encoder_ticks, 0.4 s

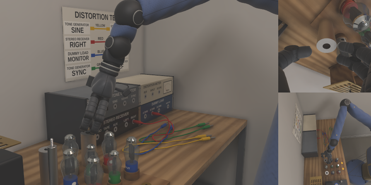R joints 112 25 -113 116 -51 1 36, 712 56 128, 19 30 -93, -82 58 2, 52, tips 0 -38 161, 15 36 163, -15 37 163. Torso joints 677. Base. Camera -6 528 403, 71 -68 -19, -69 -72 0
3323,2338,757,3367,1463,2057,2458,52,0,-38,161,15,36,163,-15,37,163,677,0,0,2048

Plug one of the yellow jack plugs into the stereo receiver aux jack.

3338,2333,754,3360,1455,2083,2462,52,0,-38,161,15,36,162,-15,37,163,676,0,0,2048
